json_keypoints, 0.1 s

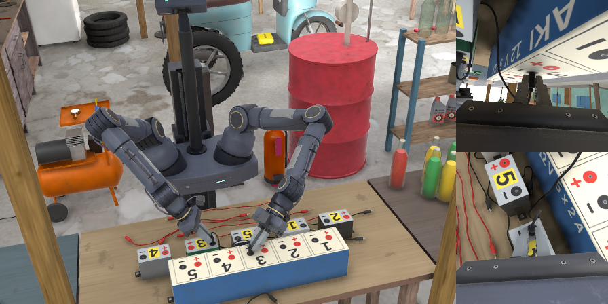R 522 -56 110, 18 55 -82, 95 -31 0, 11. L 640 72 142, 41 -70 -58, 86 51 0, 11. Base. Camera 1856 -227 1282, -83 16 -53, 22 97 -5
{"right": {"points": [500.9, -121.8, 208.1, 507.3, -51.1, 110.1, 536.9, -60.6, 110.1]}, "left": {"points": [590.8, 156.2, 211.9, 653.7, 79.9, 142.2, 627.2, 64.3, 142.2]}, "base": [0.0, 0.0, 0.000]}

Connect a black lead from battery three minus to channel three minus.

{"right": {"points": [500.6, -122.2, 208.3, 500.8, -49.5, 110.3, 542.8, -62.9, 110.4]}, "left": {"points": [590.1, 156.3, 211.3, 659.0, 82.9, 142.4, 621.2, 60.7, 142.2]}, "base": [0.0, -0.1, 0.000]}
